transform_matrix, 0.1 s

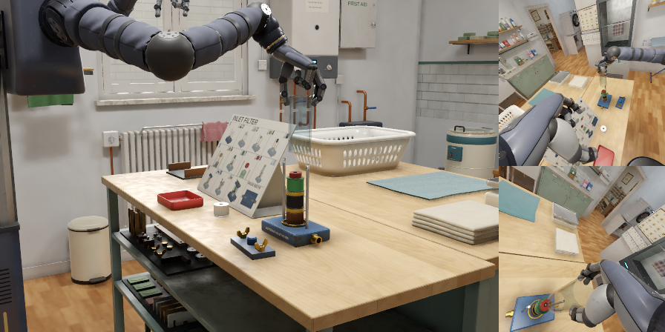R 522 -486 352, 0 0 -100, 78 -62 0, 50, tips 15 16 124, 24 80 125, 6 81 125, -11 42 56, -22 42 51. L 425 -7 592, -26 -23 -94, -67 75 0, 47, tips 15 -4 125, 15 -89 126, 6 -43 74, -10 -40 66, -21 -39 59. Camera -324 -1482 436, 56 81 -19, 82 -57 0
right matrix: 0.622 0.783 0.001 0.522 0.783 -0.622 -0.001 -0.486 0.000 0.002 -1.000 0.352; gripper: 0.050; thumb: 0.015 0.016 0.124; index: 0.024 0.080 0.125; middle: 0.006 0.081 0.125; ring: -0.011 0.042 0.056; little: -0.022 0.042 0.051
left matrix: -0.700 -0.666 -0.259 0.425 -0.624 0.746 -0.232 -0.007 0.347 -0.001 -0.938 0.592; gripper: 0.047; thumb: 0.015 -0.004 0.125; index: 0.015 -0.089 0.126; middle: 0.006 -0.043 0.074; ring: -0.010 -0.040 0.066; little: -0.021 -0.039 0.059

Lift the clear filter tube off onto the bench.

right matrix: 0.720 0.693 0.001 0.513 0.693 -0.720 -0.002 -0.531 -0.001 0.002 -1.000 0.357; gripper: 0.035; thumb: 0.016 0.036 0.120; index: 0.023 0.072 0.124; middle: 0.006 0.070 0.123; ring: -0.011 0.043 0.056; little: -0.021 0.041 0.052
left matrix: -0.699 -0.666 -0.258 0.424 -0.625 0.746 -0.232 -0.007 0.347 -0.001 -0.938 0.592; index: 0.015 -0.088 0.126; ring: -0.010 -0.041 0.066; little: -0.021 -0.040 0.059
